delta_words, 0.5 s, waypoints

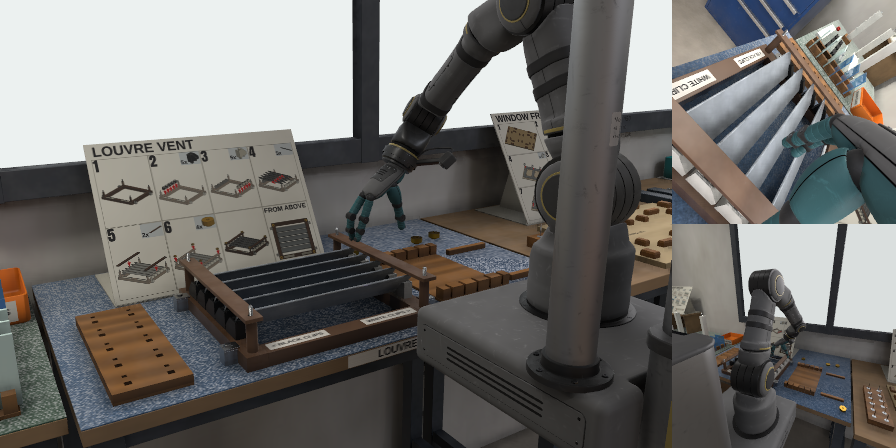R 72 300 1064, 0 100 7, -85 4 -52, 81, tips 13 -10 103, 20 89 104, 6 90 105. Base. Camera 421, 0 26 96, 100 1 0

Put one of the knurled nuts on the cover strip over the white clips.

R right 1 up 3 away 1 tipaway 0t501501501i499500500m500500500 B500506500
